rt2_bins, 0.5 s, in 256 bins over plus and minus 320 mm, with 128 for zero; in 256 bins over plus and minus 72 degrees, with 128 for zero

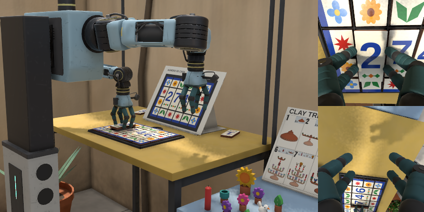R 383 -307 170, 0 0 -100, -98 -19 0, 61, tips 19 -39 131, 19 38 131, -19 38 131, -19 -39 131. L 384 123 33, 0 0 -100, 0 -100 0, 45, tips 19 30 131, 19 -31 131, -19 -31 131, -19 31 131. Base. Camera -663 -1268 442, 66 73 -19, 74 -67 1

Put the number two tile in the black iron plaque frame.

0 128 128 128 128 128 128 115 128 128 128 128 128 128 128 128 128 128 128 128 128 128 130 128 128 128 118 128 134 128 128 120 129 128 120 129 128 136 129 128 128 128
